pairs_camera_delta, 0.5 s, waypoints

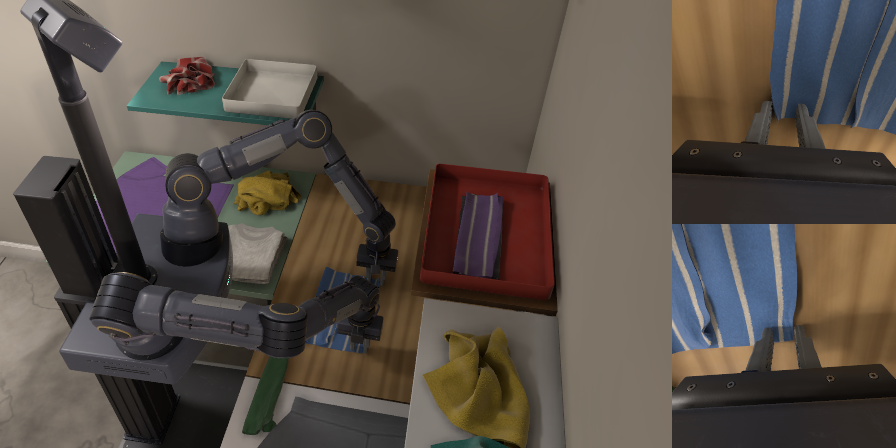R 62 325 1656, 0 71 70, 98 15 -16, 24. L 117 163 1820, 0 71 71, -98 -15 16, 28. Base. Camera 2154, -2 -71 -70

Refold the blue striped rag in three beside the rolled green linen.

R: position x=-4 y=+0 z=+1 rotation rx=-0.3 ry=+0.1 rz=+0.0 grip=-6 | L: position x=-4 y=+0 z=+1 rotation rx=-0.4 ry=-0.1 rz=+0.2 grip=-12 | base forward=+0 left=+0 turn_left=+0.0
